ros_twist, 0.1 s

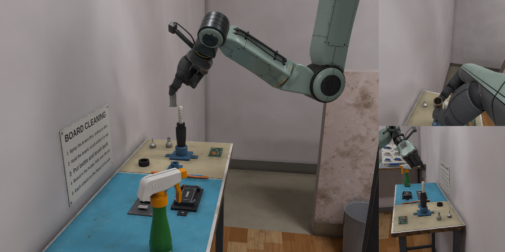R 523 116 247, 54 13 -83, 22 -98 -1, 6, tips 19 38 148, 21 73 151, 8 54 78, -14 50 69. Camera -5 1041 457, 44 -85 -30, -89 -46 -2

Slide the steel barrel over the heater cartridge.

twist: {linear: {x: 0.000, y: -0.126, z: 0.003}, angular: {x: 0.01, y: 0.00, z: -0.13}}
gripper: {position: 0.000}
thumb: {thumb_x: 0.000, thumb_y: 0.000, thumb_z: 0.000}
index: {index_x: 0.000, index_y: 0.000, index_z: 0.000}
middle: {middle_x: 0.000, middle_y: 0.000, middle_z: 0.000}
ring: {ring_x: 0.000, ring_y: 0.000, ring_z: 0.000}
